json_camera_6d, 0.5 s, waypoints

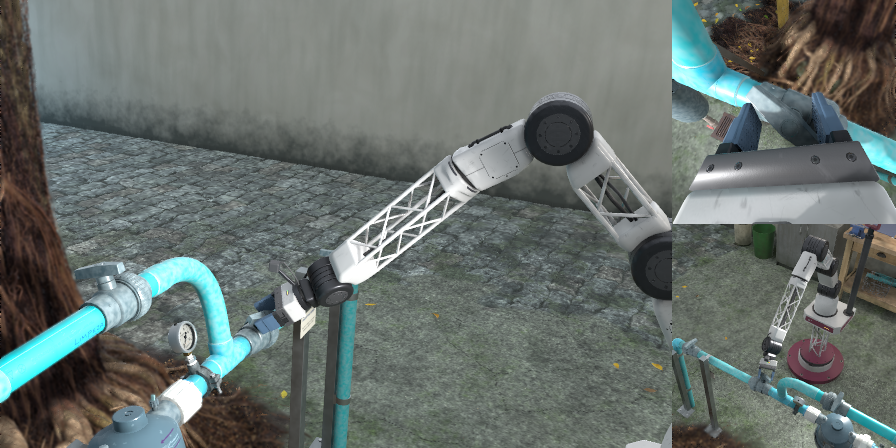R -178 224 1747, -87 47 14, -11 -48 87, 64. Camera 1742, 6 -94 -34
{"arm": {"position": [-0.178, 0.224, 1.747], "rotation": [-0.473, -0.742, -0.474, -0.115, -0.482, 0.869], "gripper": 0.064}}

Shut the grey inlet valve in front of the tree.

{"arm": {"position": [-0.185, 0.220, 1.756], "rotation": [-0.439, -0.886, -0.151, 0.253, -0.283, 0.925], "gripper": 0.057}}
